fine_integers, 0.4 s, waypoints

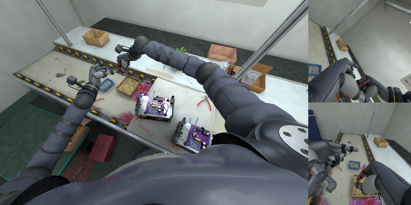R 613 68 291, -21 36 -91, 87 49 -1, 0, tips 14 39 124, 16 55 126, 7 45 62, -10 42 56, -22 42 51. L 593 112 366, 49 -87 2, -87 -49 0, 70, tips 15 12 123, 15 -103 125, 7 -44 74, -10 -40 66, -22 -39 59. Base. Head -13 60. Camera 116 -15 730, 49 -11 -86, -23 -97 0
61319,6829,29053,-13968,-23707,-2949,0,1448,3937,12423,1643,5506,12571,677,4501,6232,-1035,4204,5605,-2199,4167,5056,59280,11151,36554,15589,-9169,15857,6988,1487,1175,12311,1522,-10264,12471,656,-4363,7384,-1024,-4001,6569,-2155,-3933,5931,0,0,0,-2288,10409

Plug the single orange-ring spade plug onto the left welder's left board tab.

59349,4805,28448,-13042,-23898,-2631,0,1578,5127,12025,1845,4244,12087,676,4502,6222,-1056,4223,5595,-2129,4072,5121,59277,11151,36550,15590,-9170,15856,5960,1499,551,12488,1521,-9761,12573,653,-4368,7342,-1029,-3990,6565,-2132,-3967,5922,0,0,6,-2284,10407
